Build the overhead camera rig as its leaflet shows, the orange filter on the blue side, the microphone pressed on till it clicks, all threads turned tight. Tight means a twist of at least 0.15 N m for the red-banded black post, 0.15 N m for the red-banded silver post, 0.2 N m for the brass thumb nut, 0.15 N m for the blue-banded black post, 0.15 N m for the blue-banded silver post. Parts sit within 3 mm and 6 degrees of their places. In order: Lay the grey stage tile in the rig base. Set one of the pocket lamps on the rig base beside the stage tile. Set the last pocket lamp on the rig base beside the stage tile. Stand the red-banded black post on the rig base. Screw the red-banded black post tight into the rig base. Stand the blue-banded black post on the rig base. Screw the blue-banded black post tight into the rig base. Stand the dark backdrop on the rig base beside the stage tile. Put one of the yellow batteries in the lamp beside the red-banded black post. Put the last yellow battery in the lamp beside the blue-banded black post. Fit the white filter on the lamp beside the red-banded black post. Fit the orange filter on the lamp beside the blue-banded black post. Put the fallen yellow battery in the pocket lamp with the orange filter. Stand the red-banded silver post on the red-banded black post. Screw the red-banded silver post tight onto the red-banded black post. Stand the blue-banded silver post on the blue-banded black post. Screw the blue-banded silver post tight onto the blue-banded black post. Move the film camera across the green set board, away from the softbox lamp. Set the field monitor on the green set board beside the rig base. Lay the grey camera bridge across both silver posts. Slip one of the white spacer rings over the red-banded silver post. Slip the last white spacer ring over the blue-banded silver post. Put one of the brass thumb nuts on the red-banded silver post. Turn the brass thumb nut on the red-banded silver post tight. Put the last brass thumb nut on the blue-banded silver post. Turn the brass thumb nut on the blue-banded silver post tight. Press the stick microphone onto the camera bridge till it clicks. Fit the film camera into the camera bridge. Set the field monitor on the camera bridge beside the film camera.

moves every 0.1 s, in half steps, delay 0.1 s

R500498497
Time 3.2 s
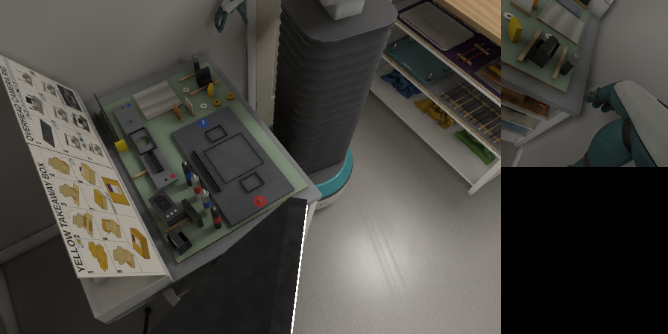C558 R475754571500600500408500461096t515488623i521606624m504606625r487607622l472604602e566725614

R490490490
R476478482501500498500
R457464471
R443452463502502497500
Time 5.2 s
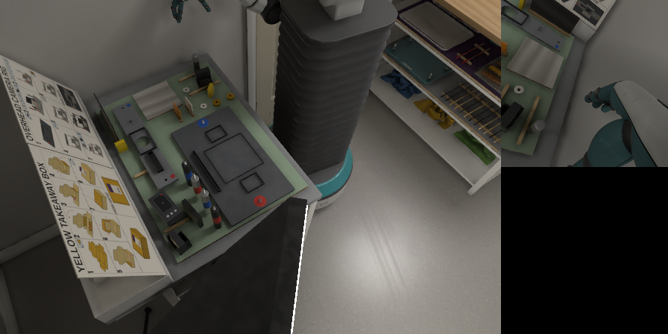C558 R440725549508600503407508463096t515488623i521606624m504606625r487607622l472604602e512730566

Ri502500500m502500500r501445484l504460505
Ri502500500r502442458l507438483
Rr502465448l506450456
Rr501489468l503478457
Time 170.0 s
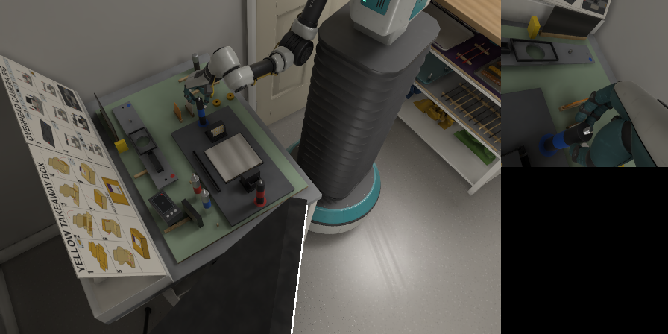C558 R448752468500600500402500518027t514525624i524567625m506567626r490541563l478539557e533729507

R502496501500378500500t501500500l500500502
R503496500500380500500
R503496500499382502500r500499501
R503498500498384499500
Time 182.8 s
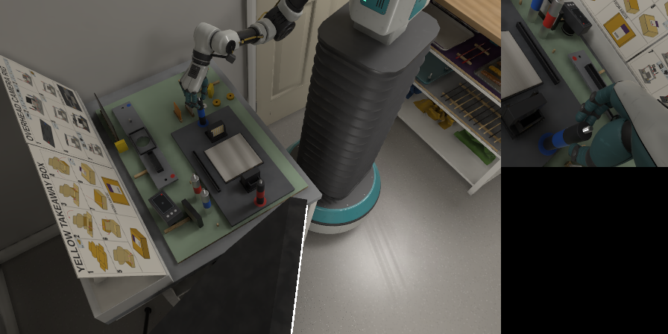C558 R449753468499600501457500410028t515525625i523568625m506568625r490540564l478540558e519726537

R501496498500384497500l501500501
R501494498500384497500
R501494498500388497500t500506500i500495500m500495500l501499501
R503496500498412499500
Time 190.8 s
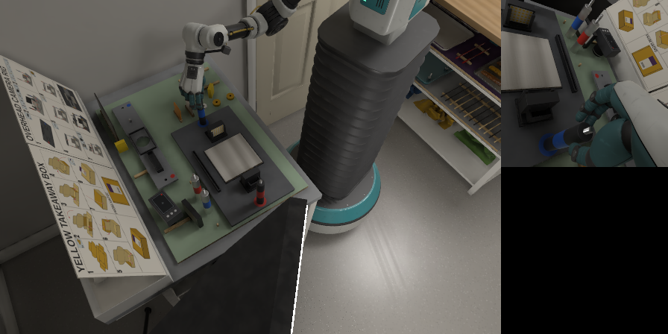C558 R449753468499600500492500400028t515525624i524568625m506568625r490540566l479539559e512722539

R503494500500386497500t500504500i500496500m500497500
R503494500498406499500t500505500i500495500m500495500
R503496500498436499500t500505500i500495500
R503496502500466500500t500503499i500499499m500500499
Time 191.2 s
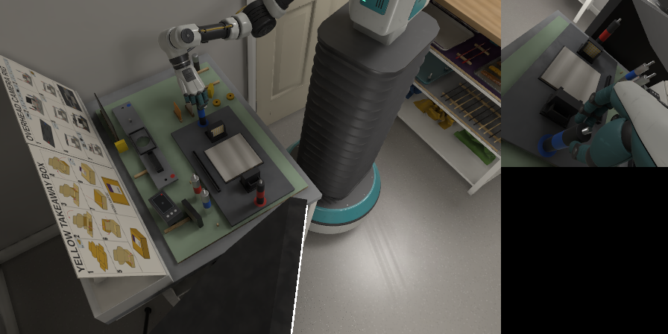C558 R448753468500600500557500418021t515528625i524564625m506565625r490540566l479539559e501712525

R504496501t500507498i499498499m500499499r500500498l500501498
Rt501512496i499496498m500497498r500500497l501500497
Rm500496499r500500497l501501497
Rt501511497i500495499m500495499r500500497l501501497
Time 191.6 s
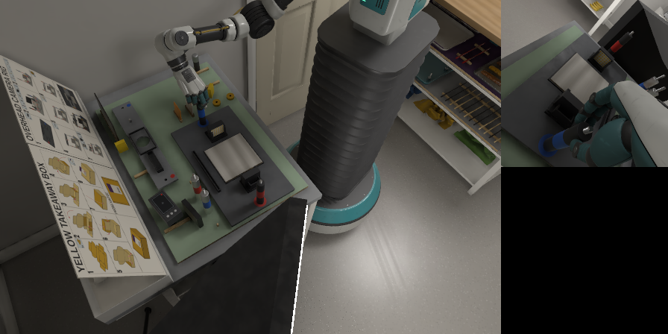C558 R448753468500600500565500424019t515530624i523564625m506564624r490540564l479539557e500710521

R504494498500506500500r500500497
R504494498500520500500r500500497l500500498
R503496500500544500500r500500497l500500498
R504496501502578501500l500500498
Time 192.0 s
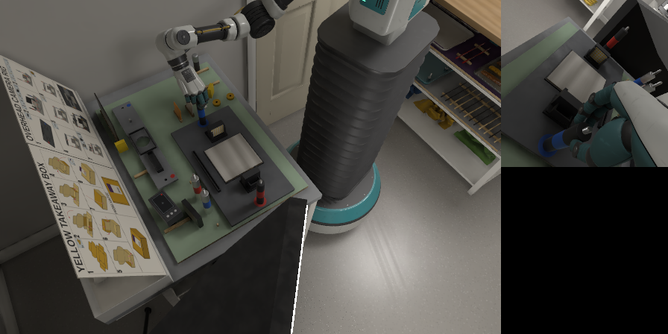C558 R448753468500600500558500419018t515530624i524563625m506563625r490540560l479540554e500710522

R504496501502602501500r500501497l500501498
R504496501500612500500
R503496500498614499500t502512497i499495499m499495498l500501499
R503496500500616500500
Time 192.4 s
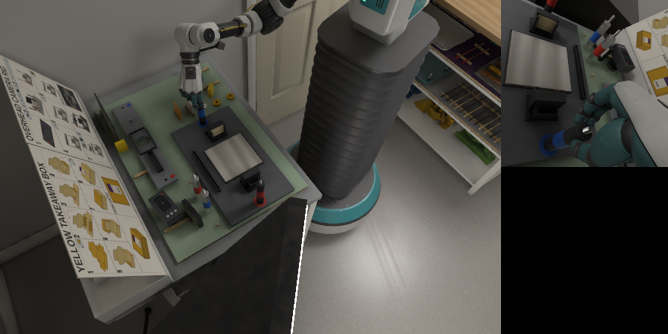C558 R449753468500600500494500400018t514530624i524563625m506564625r490541557l478541552e508719537

R503496500502616501500r500501499l500501499
R501496498502618501500
R501496498502618501500
R501496498502618501500i499494498r499502499
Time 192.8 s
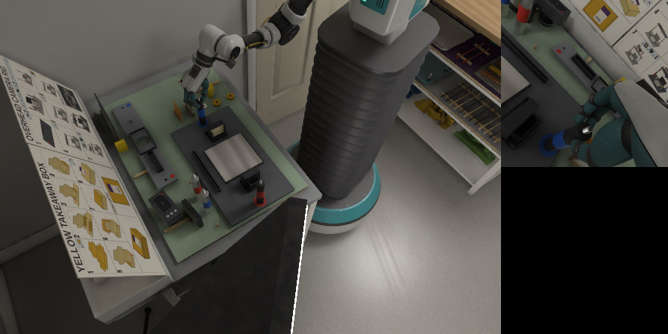C558 R449753468501600499424500435018t515530624i524563625m506564625r490542556l478542551e523729534

R500496500502620501500
R502496501503622500500
R502496501503622500500
R503496500504624498500
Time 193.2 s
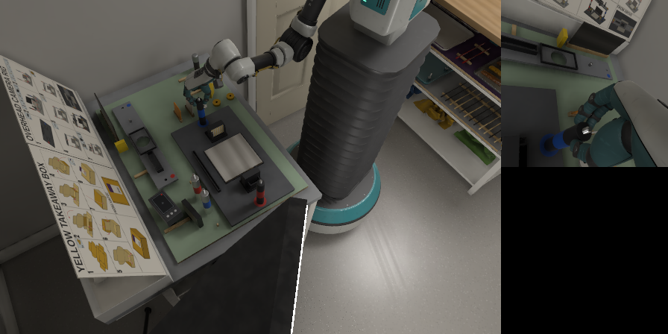C558 R449753468500600498401500511018t515530624i524563625m506563624r490543556l478542551e533731515

R503496500503620500500
R503496500503608500500
R502494501503586500500t501510498i499496499m500496499
R503494502502528501500t501504499i500498499m500499499
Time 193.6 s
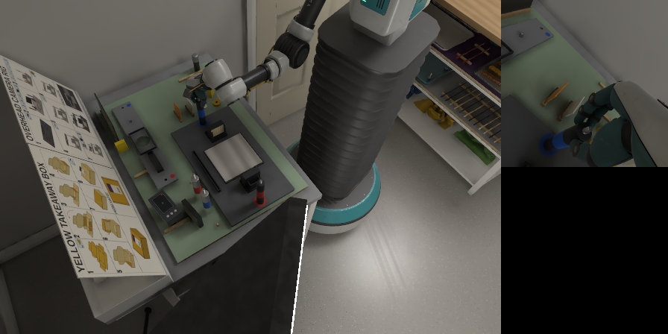C558 R448753468500600500438500578018t515530624i524563625m506563624r490543556l478542551e528722497

R503496502500464500500t500499500i500501500m500501500
R504496501498414499500t500498500i500504500m500503500
R503496502500390500500t499497500m500504500
R503498500499380502500m500502500
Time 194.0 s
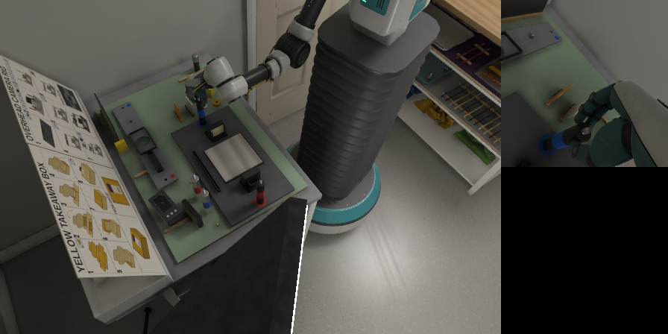C558 R449753468501600500419501558023t515527624i524565625m506565625r490543556l478542551e529724499

R503498500499378502500t500499500i500502500m500501500r500499502l500499501
R501496498499378502500t500499500m500501501r500498504l500498504
R503496500499378502500r501497505l501497504
R503496500497380500500r500499506l501499505
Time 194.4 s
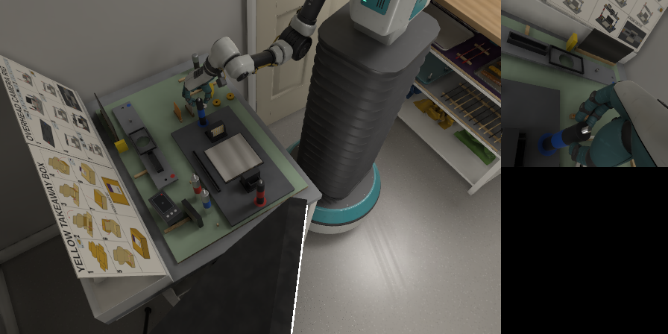C558 R448753468500600501402500479027t515526624i524568625m506567625r490541559l478540553e533731517

R504496498498382499500m501501500r500500504
R504496498498384499500r500500504l500500503
R502496497498384499500r500500502
R501496498498384499500r500500502l500500502
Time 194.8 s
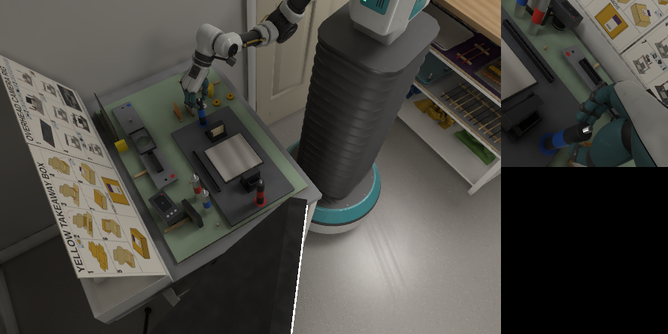C558 R449753468500600501448501414028t515525624i524568625m506568625r490540564l478539558e521728536

R501494498498384499500
R503494500498384499500l501500501
R501494498498386499500
R501496498498400499500t500505500i500497501m500495500
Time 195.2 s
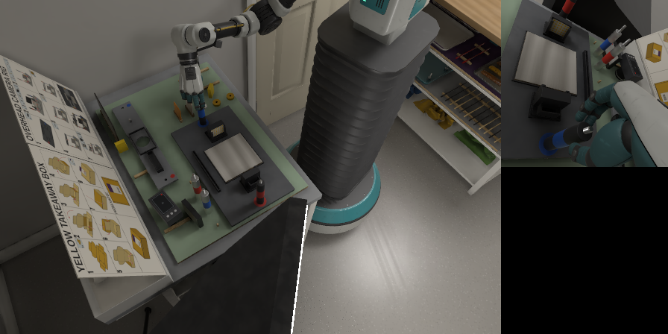C558 R448753468499600501525501403028t515525624i524568625m507568625r490541566l479539559e507718535

R502496497500428497500
R506498499t500505500i499495500m500495500
R504496501500506500500t500503499i499499499m500499499
R503498502500546500500t500508498i499498499m500498499r500500498l500500498
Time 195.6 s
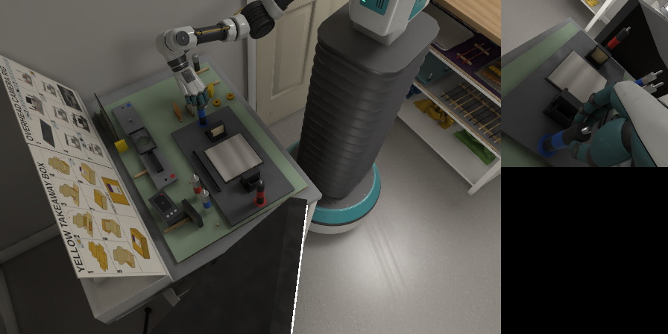C558 R448753468500600500562500421021t515528625i524564626m507563625r490541566l479539559e500710521

R503498502500582500500t501513496i499496498m499496498r500500497
R506498499500606500500r500500497l501500497
R506496499499614502500i499494499m500494498r500500497
R504496498499616502500t503511497m500494498r500500497l501501498
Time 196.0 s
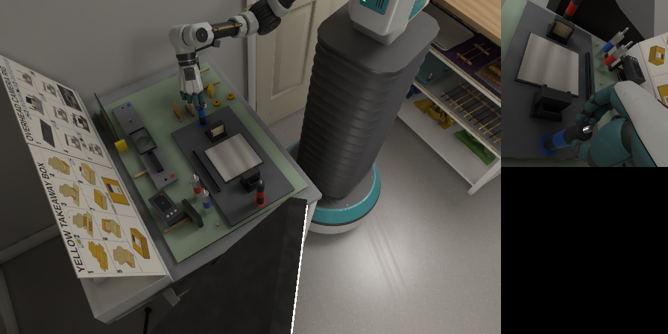C558 R448754468500600501509500400018t514531624i523564625m506564625r490541563l479539557e506717534

R504496498500616500500r500500497l500500498
R502496497500616500500r500500497l500500498
R502496497500616500500
R502496497502618501500r500501497l500501498
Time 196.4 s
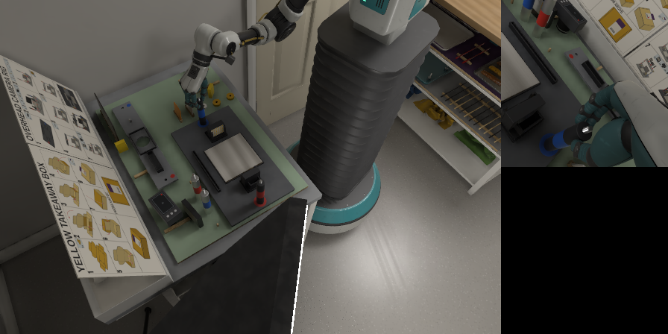C558 R448753468501600500435500424018t514530624i523564625m506563625r490540559l479540554e520727537

R502496497502618501500
R502496497502622501500
R501496498503622500500m500495498r499501499l500501499
R501496498503624500500
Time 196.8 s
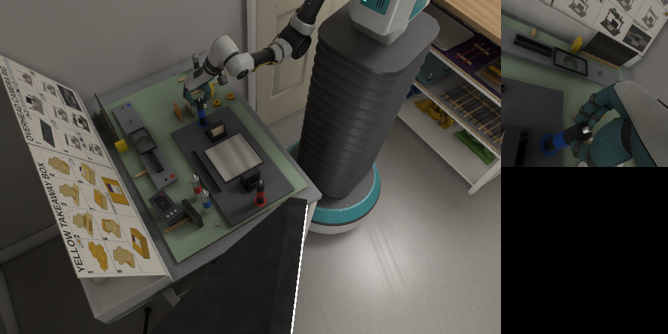C558 R449753468500600498400500495018t514530624i523564625m506563625r490541557l479541552e533731519

R501496498504622501500
R501496498504618501500r500501499l500500499
R501496498503604500500
R503494500503584500500
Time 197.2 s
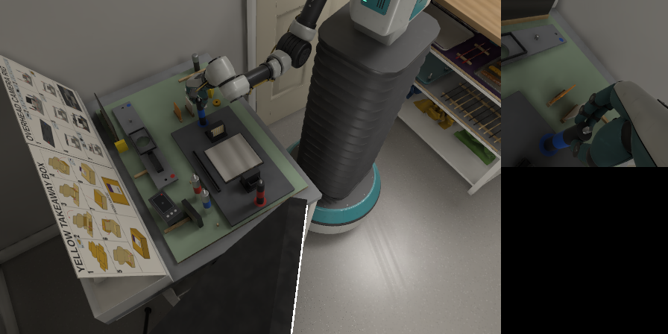C558 R449754468500600499428500569018t514530624i523563625m506563625r490542556l478542551e530725500

R503494500501550498500
R503494500501520498500
hold
hold
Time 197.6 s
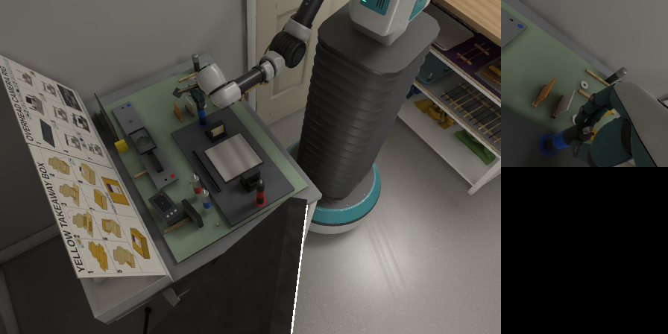C558 R449754468500600500452500588018t514530624i523563625m506563625r490543556l478541551e525718493

R503496500500468500500t502509498i500496499m500497499
R503496500500436500500t500502500i500499500m500499500
R503496500500404500500t500499500i500501500m500501500
R502496501500388500500t500497500i500503500m500504500
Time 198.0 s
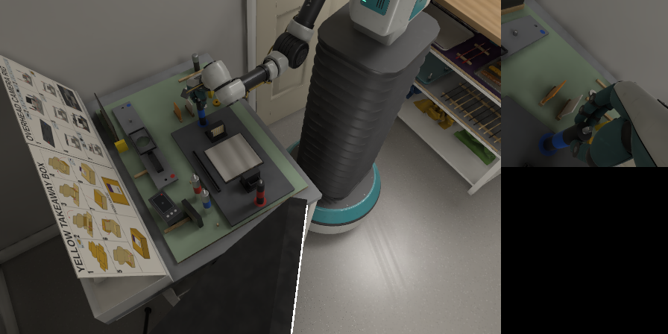C558 R449753468500600500430500571020t515529624i523564626m506563625r490543556l478541551e528721496

R502496501499380502500t500497500i500503500
R502496501499380502500
R503498500499380502500i500502500m500501500r500499502l500499502
R503498500500378500500m500501500r500497503l501498503
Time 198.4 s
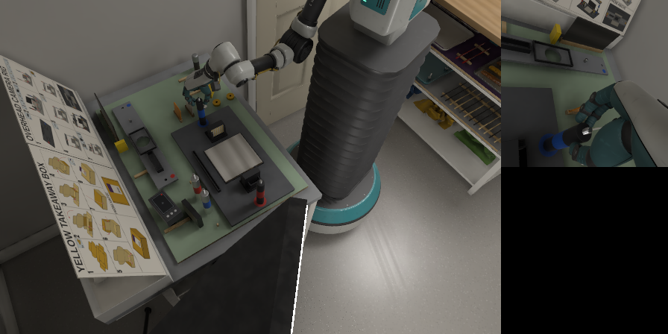C558 R448753468500600500400500497026t515526624i523567626m506567625r490543556l478541551e533730512

R503498500500380500500r500498506l501498505
R503496500500382500500l501499503
R504498501498384499500r500500503
R503496500498384499500r500500502l500500502
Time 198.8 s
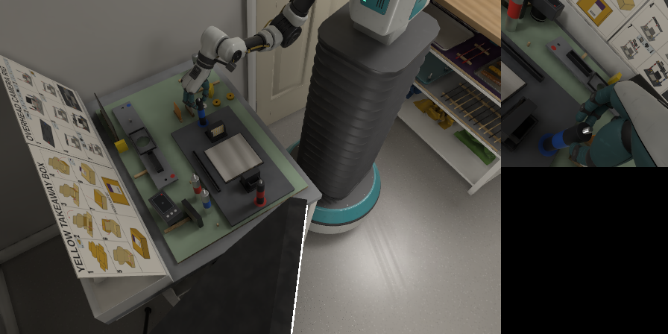C558 R448753468499600501434500425027t514526624i523568626m506568625r490540562l478539556e525729532

R503496500498384499500r500500502
R501496498498384499500r500500502
R502496501500384497500r500500502l501500502
R502496501500386497500t501501500i500498500r500500502l501500502
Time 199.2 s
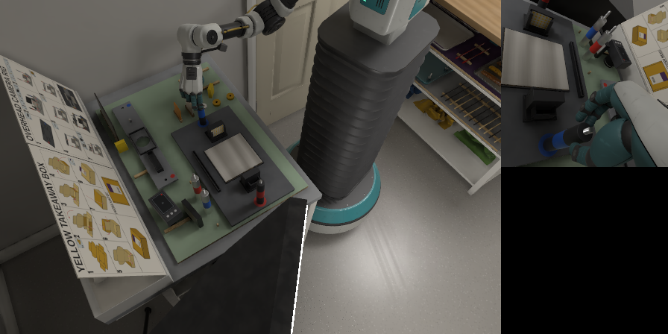C558 R449754468499600500507500400027t514526624i523568626m506568625r490540564l478539558e510720537

R503494500498402499500t501505500i500495500m500496501
R504494498498430499500i500495500
R504494501500470500500t500501500i500499500m500498500
R504494501502508501500t500504499i500499499m500500499
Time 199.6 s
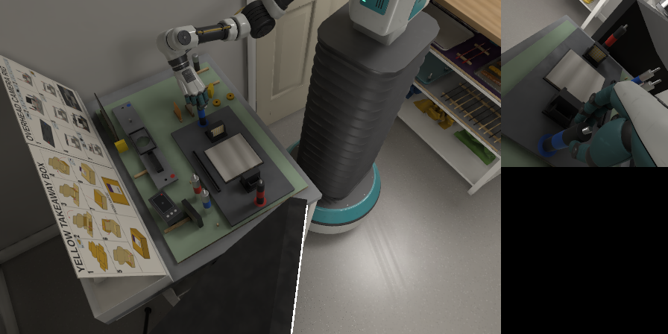C558 R448754468500600499562499422021t516528625i523564626m506564626r490540566l479539559e501711523

R503496502502550501500t500509497i500497498m500498498r500500497l500500498
R503496502500586500500t500513496i499495498m500496498
R504496501500608500500t501512497r500500497l501500497
R506496499500616500500i499494499m500496499r500500497
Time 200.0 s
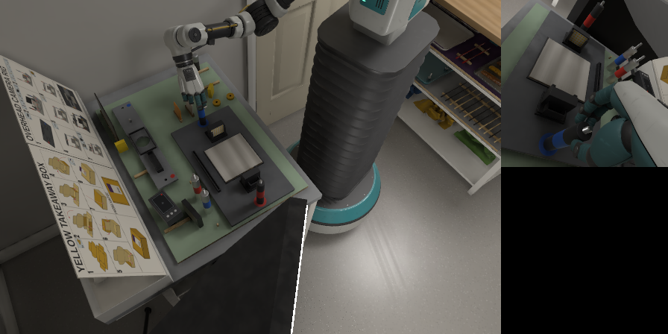C558 R448754468500600500527500404018t514530624i523564625m506564624r490540563l479539557e504715530

R504496498500616500500l501501498
R502496497500614500500t503510497r500500497l500501498
R502496497499616502500m500495498l500500498
R501496498500618503500t504511497r500501497l500500498
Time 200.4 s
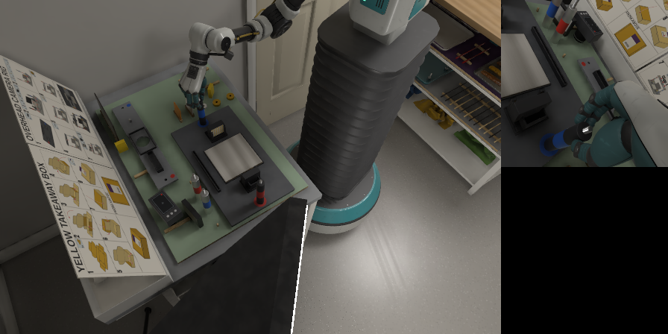C558 R449753468501600500450500413018t514530624i524563625m506564625r490540560l479540554e516725539

R503496500502618501500
R503496500503620500500r500501498l500501498
R501496498503620500500
R501496498503622500500
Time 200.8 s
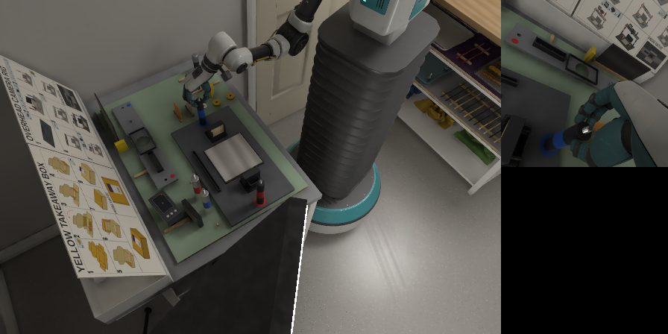C558 R449753468501600499403500476018t515530624i524563625m506563624r490541557l479540552e531732523

R503496500503622500500m500496499r499501499l500501499
R503496500504622501500
R502496501504618501500
R501496498503604500500t507511497r500501499
